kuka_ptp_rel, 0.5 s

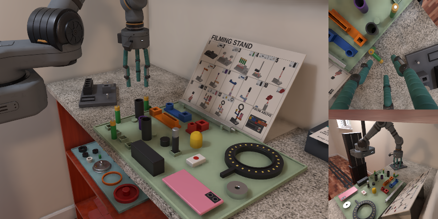R joints 17 -47 38 105 -11 42 -67, 537 143 991, 1 1 -100, -100 8 -1, 61. Torso joints 870. Camera -2 -810 1386, 52 74 -43, 82 -57 -1

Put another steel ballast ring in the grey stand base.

PTP_REL {A1 11.60, A2 4.47, A3 -4.19, A4 8.51, A5 1.06, A6 -4.87, A7 4.28}
